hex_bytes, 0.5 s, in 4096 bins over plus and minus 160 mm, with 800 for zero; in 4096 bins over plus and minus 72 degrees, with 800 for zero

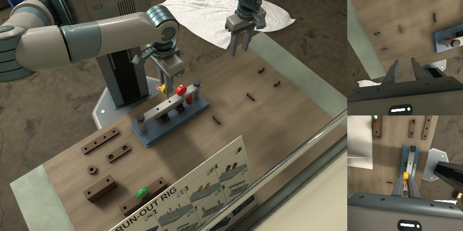R -48 730 524, 0 100 -1, -58 0 81, 15. L 218 801 745, 0 100 0, -89 0 -45, 43. Base. Camera 977, -3 87 50, 100 4 0

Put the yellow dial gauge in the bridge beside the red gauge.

7688ABA40800800800EF6800800800800800800A91800800800
